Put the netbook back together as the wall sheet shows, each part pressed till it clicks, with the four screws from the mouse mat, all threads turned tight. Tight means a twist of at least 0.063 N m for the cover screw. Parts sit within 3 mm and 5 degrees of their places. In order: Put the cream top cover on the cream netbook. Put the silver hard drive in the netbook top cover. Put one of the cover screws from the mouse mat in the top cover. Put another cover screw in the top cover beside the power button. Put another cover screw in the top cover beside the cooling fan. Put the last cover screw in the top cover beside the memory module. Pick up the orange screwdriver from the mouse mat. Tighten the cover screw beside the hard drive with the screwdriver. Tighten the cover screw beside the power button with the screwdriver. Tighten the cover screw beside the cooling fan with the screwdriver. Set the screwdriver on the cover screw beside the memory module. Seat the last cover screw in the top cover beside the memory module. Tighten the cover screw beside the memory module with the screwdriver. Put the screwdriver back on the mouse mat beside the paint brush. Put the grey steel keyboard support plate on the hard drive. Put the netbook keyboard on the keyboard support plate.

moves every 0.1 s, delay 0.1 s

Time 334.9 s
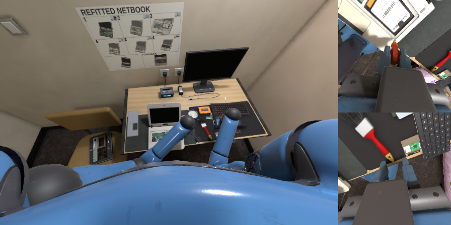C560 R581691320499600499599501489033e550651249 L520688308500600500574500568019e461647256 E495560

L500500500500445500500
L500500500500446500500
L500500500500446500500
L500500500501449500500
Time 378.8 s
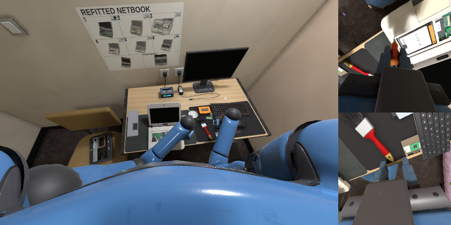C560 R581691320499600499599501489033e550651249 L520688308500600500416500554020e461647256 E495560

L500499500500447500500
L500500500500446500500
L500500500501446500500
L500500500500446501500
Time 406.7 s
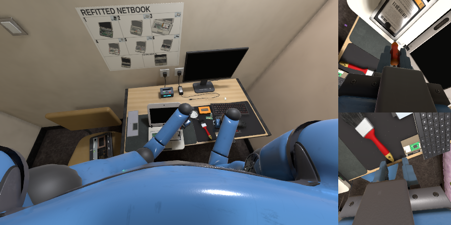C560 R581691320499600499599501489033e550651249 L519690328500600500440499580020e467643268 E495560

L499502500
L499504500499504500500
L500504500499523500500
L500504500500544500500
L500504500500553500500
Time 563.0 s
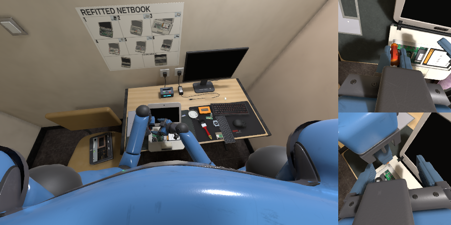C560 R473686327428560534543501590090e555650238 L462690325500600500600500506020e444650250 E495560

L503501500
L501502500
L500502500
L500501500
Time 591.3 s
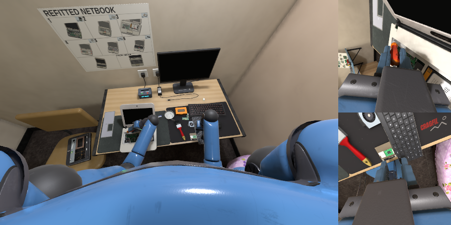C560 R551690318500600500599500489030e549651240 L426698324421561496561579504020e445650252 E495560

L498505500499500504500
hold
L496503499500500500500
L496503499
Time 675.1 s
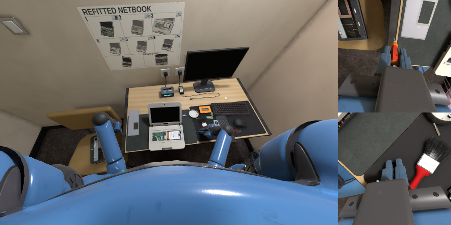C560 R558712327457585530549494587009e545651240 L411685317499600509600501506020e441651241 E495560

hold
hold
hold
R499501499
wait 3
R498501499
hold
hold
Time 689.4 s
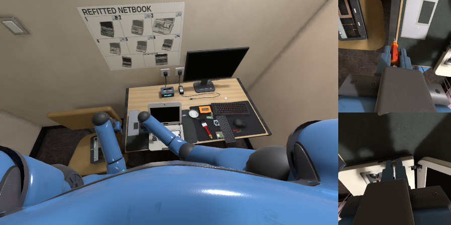C560 R460707325500600500494500600009e521643273 L412685317499600509600500508020e441651241 E495560

R510485503497504500500 L521500504499470497500
R521485507494510500500 L525500504499463496500
R535488511490517500500 L527500504499460496500
R547492513487522500500 L528499504499459496500
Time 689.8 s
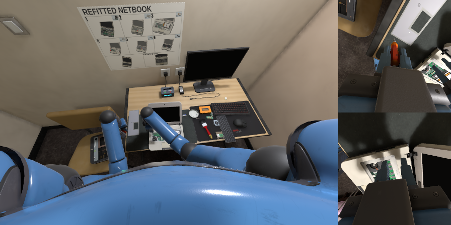C560 R467700328499600494504506600030e523643274 L421685319500600507584497554020e442651241 E495560

R553494512488523501500 L528499505499459497500
R554495509491522501500 L528500505499459497500
R555496505493522499500 L528500505499459497500
R556496502496522498500 L527499504499459497500
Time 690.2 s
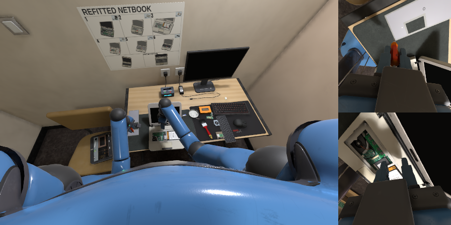C560 R490698332493598479538522590030e532645275 L434685321500600505536495593020e442651242 E495560

R556497499499522498500 L527499504499459497500
R555497497501521497500 L527499504500459497500
R555497494503521496500 L527499504500459497500
R556498493504522495500 L527499504499459497500
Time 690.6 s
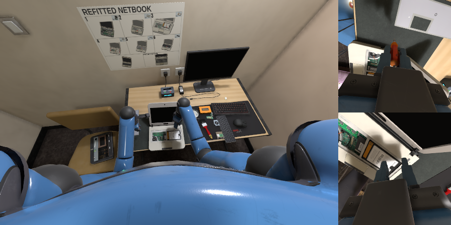C560 R515696331489598481566522572030e543649268 L446685323501600505475496597020e442651244 E495560

R557498492504522495500 L527499504498459498500
R556497492503522495500 L527500505498460499500
R556496492503523494500 L526503506497463500500
R557496492503523494500 L523505506497467500500
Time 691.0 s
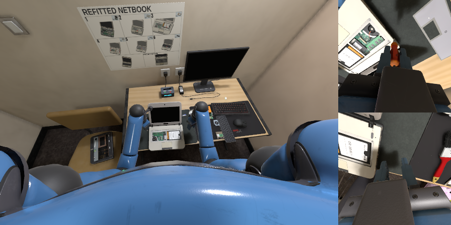C560 R540695328490599490588514546030e549651256 L458685325501600502424499565020e443651248 E495560

R557496492502523494500 L514507503498480500500
R557496492502523494500 L505507501500493500500
R557495491503523494500
R554495492503522495500
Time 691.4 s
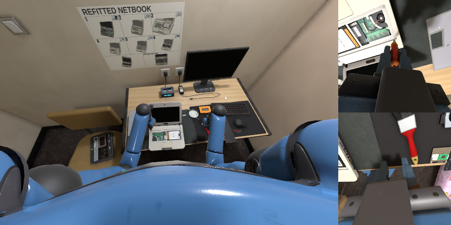C560 R565693324495600496599506513030e550651250 L463688326500600500410500544020e445650251 E495560

R544496493502517495500 L500500500
R531497496501512496500
R516498499501506498500 L500500500
R505499500
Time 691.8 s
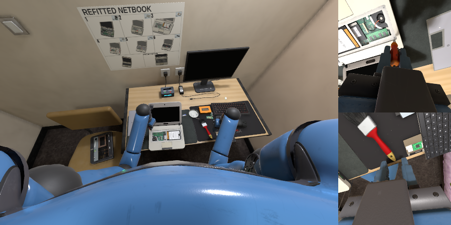C560 R581691321499600500599501489030e550651250 L463688326500600500410500544020e444650251 E495560

hold
hold
hold
hold
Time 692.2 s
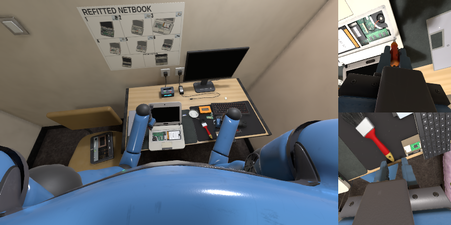C560 R582691321499600500599501489030e550651250 L463688326500600500410500544020e445650251 E495560

L500501500
L500503501
L500504500
L500504500
hold
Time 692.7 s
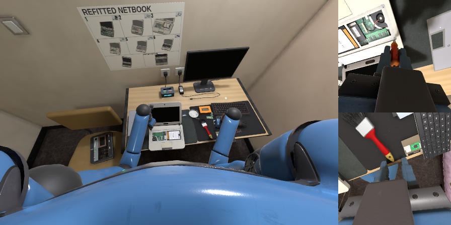C560 R582691321500600500599500489030e550651250 L463690326500600500410500544020e445650251 E495560

hold
hold
L500502500
L500504499500504500500
L500504499500523500500
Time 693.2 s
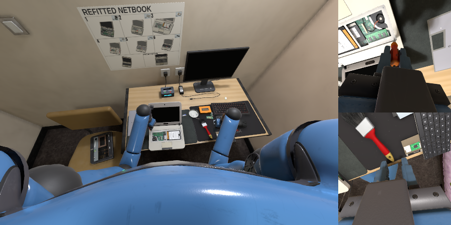C560 R582691321500600500599501489030e550651250 L463690326500600500410500544020e444650251 E495560

L500504499500544500500
L500504499500553500500
L499504498499555500500
L499504499499555500500
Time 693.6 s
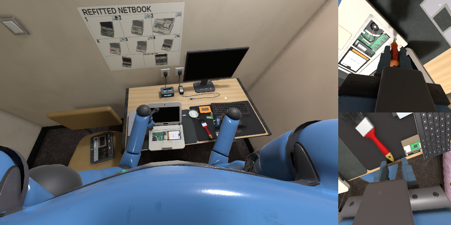C560 R582691321499600500599501489030e550651250 L463690326500600501446499584020e444650251 E495560

L499504499500555501500
L499504499500556501500
L499504499499556501500
L499504499499555501500
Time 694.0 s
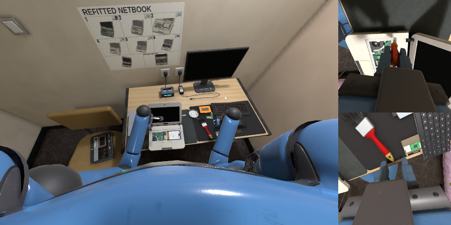C560 R582691321499600500599501489030e550651250 L463690326500600501527499596020e444650250 E495560

L499504499499555500500
L499504500500555500500
L499504500500556501500
L499504499500556501500
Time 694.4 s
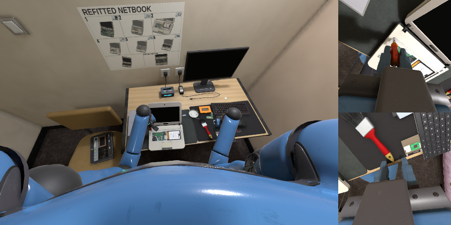C560 R582691321499600500599501489030e550651250 L463690326501600500589499545020e444650250 E495560

L499504499500555501500
L499504500499555501500
L499504500499556501500
L499504500500556500500
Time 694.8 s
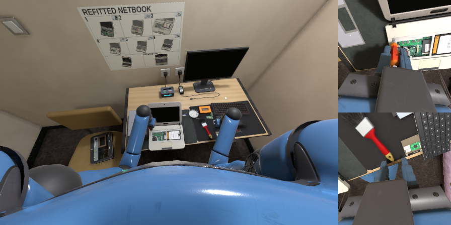C560 R582691321499600500599501489030e550651250 L463690326500600500593500464020e444650251 E495560

L499504500500555500500
L499504500501555501500
L499504500501555501500
L499504500500555500500
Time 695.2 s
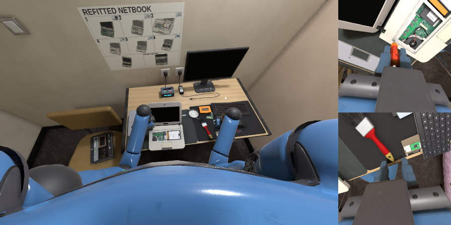C560 R582691321499600500599501489030e550651250 L463690326500600500536500407020e444650251 E495560

L499503500500556500500
L499503500500556500500
L499503500500555501500
L500503500501555500500
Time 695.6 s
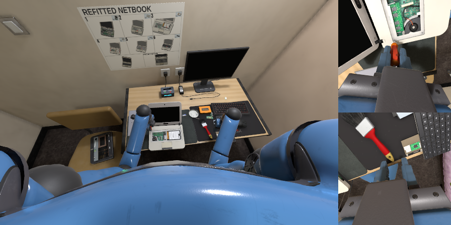C560 R582691321499600500599501489030e550651250 L463690326501600500454500411020e444650251 E495560

L500503500501555500500
L500503500500556500500
L500502501500552500500
L500498500500532500500
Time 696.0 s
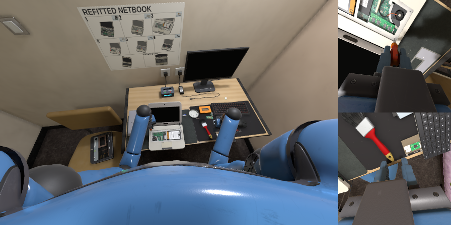C560 R582691321500600500599501489030e550651250 L463690326500600500403500474020e444650251 E495560

L500493500500508500500
L500493500500479500500
L500497500500456500500
L500499500500447500500
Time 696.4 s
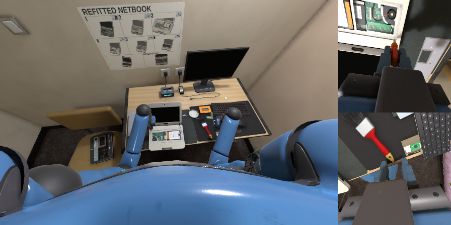C560 R582691321500600500599500489030e550651250 L463688326500600500401500487020e445650250 E495560

L500499500500446500500
L500500500500446500500
L500500500500446500500
L500500500500446500500
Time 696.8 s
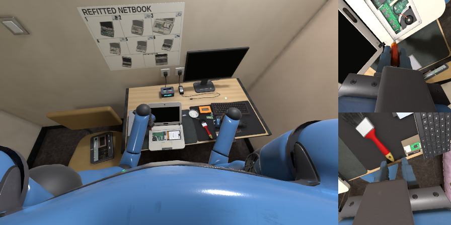C560 R582691321500600500599500489030e550651250 L463688326500600500441500419020e445650251 E495560

L500500500500446500500
L500500500500445500500
L500500500500445500500
L500500500500446500500
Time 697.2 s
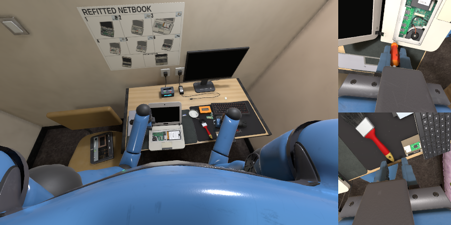C560 R582691321500600500599500489030e550651250 L463688326500600500521500402020e445650251 E495560

L500500500500445500500
L500500500500445500500
L500499500500446500500
L500499500500446500500
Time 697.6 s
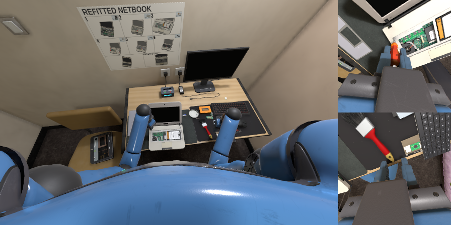C560 R582691321500600500599500489030e550651250 L463689326500600500587500450020e445650251 E495560

L500500499500445500500
L500500499500445500500
L500500500500445500500
L500500500500446500500
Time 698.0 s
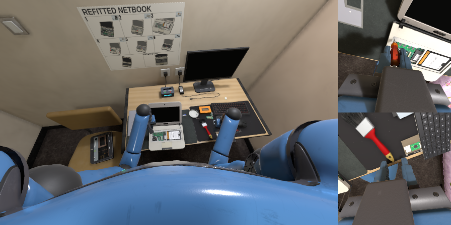C560 R582691321500600500599500489030e550651250 L463689326500600500595500531020e445650251 E495560

L500500500500446500500
L500500500500445500500
L500499500501445500500
L500499500501446500500
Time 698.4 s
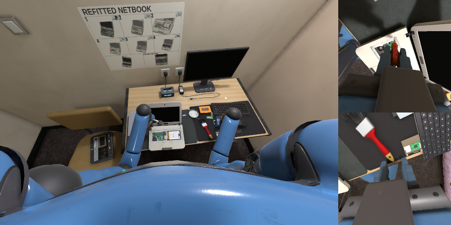C560 R582691321500600500599500489030e550651250 L463689326500600500541500591020e445650251 E495560

L500500500500446500500
L500500500500445500500
L500500500500445500500
L500500500500446500500
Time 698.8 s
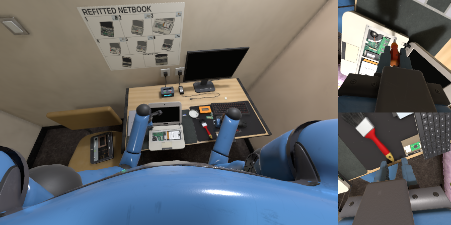C560 R582691321500600500599500489030e550651250 L463689326500600500459500591020e445650251 E495560

L500500500500449500500
L500499499500468500500
hold
L500500500
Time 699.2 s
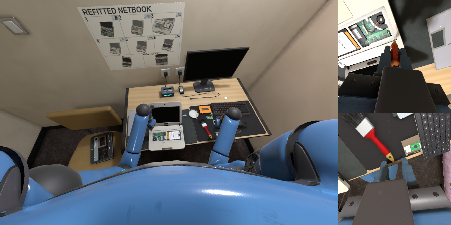C560 R582691321500600500599500489030e550651250 L463689326500600500411500545020e445650251 E495560

L500500500500500500500
hold
L500500500
L500502500
L499503501
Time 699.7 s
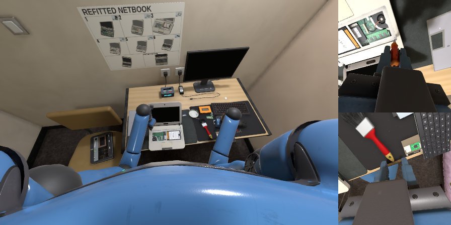C560 R582691321500600500599500489030e550651250 L463689326500600500410500544020e445650251 E495560

L499504501
L500504500
hold
hold
